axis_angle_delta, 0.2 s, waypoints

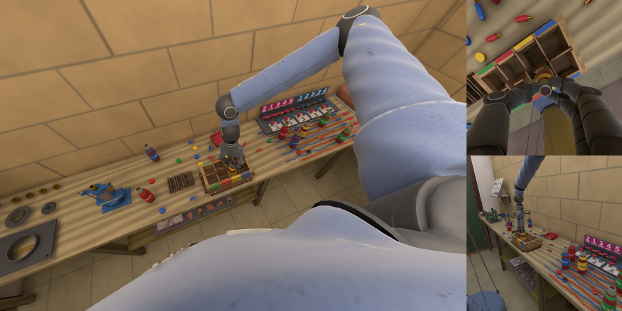R 545 -129 975, -1 -2 -100, -46 -89 2, 13, tips 0 -20 176, 15 17 178, -15 15 178. Base. Head -15 57. Camera 126 -24 1727, 52 -14 -84, -26 -97 0

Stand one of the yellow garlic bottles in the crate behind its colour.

position: -0.1 -0.1 0.0; rotation: -0.31 -0.95 -0.02 0.1; gripper: 0.0; thumb: 0.0 1.2 -0.4; index: 0.0 -1.0 -0.4; middle: 0.0 -0.8 -0.3
